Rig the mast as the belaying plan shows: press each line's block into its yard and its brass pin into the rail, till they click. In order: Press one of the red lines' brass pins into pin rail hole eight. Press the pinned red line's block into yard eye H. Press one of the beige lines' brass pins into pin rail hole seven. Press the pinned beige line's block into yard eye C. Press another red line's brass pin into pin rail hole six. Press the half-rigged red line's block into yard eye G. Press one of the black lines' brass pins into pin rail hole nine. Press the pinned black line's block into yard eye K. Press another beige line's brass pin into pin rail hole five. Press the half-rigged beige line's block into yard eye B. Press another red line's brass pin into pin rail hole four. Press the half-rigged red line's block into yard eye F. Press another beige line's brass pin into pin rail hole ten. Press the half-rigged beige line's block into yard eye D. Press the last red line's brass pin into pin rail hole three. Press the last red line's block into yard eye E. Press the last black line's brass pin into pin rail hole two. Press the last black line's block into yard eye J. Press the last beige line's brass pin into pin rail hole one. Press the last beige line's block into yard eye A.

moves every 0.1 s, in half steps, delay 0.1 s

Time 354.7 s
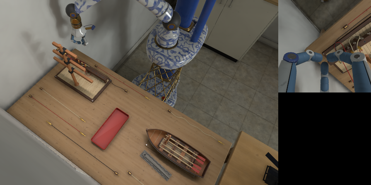C562 R421746471500600500476500403012t500486633i512507633m488507633e494649483

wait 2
Rt500492506i507504506m493504506
Rt500472515i525515515m475514516
Rt500448515i544526515m456525515
Rt500449507i545526507m455526507
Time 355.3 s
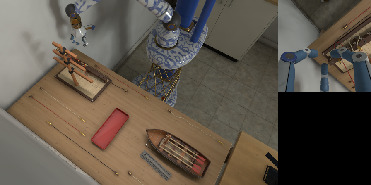C562 R421746471500600500476500403068t500457648i536521648m464520648e494649483

Rt500461498i535520498m465521498
hold
Ri509505498
hold
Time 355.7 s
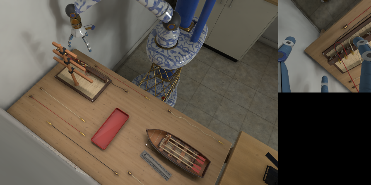C562 R421746471500600500476500403142t500419646i570540647m430541647e494649483

hold
Rm499500500
R502498500t500506500i497498500m503498500
R506496496500504500500t500512500i492496500m508495500
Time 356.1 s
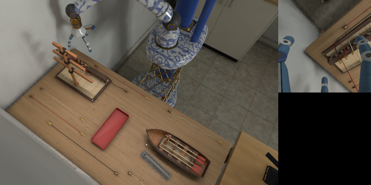C562 R421746471500600500476500403142t500420646i570541647m430541646e494649483

R511492489500508498500t500512500i490494500m511494500
R519488481498516496500t500509500i491495499m510494500
R526484474497522492500t500506500i491495499m510494500
R536480466495528490500t500505500i491494500m510494500
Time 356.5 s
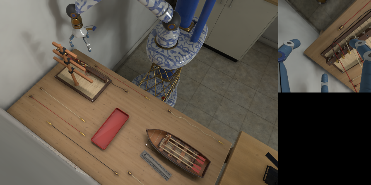C562 R425744467503600499466500406117t500434647i558533647m443533647e496647481

R539476459495532490500t500504500i490494500m510494500
R543476457495534490500t500506500i489494500m510494500
R541476459497534488500t500507500i490494500m510494500
R541476457497534486500t500508500i490494500m510494500
